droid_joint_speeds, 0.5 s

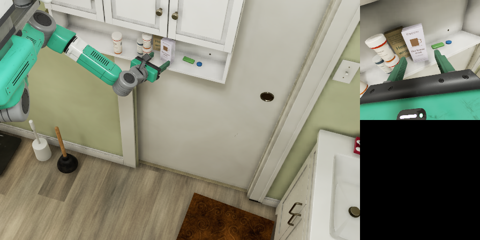R joints -20 85 121 111 10 -74 66, 550 -283 63, 92 -30 -24, -31 -95 0, 68. Torso joints 497. Base. Camera -566 -609 1255, 58 11 -81, 28 -96 7

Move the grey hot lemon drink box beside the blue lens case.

[0.03, -0.01, -0.01, -0.14, 0.00, 0.10, -0.01, 0.38, 0.000, 0.000, 0.000, 0.000]
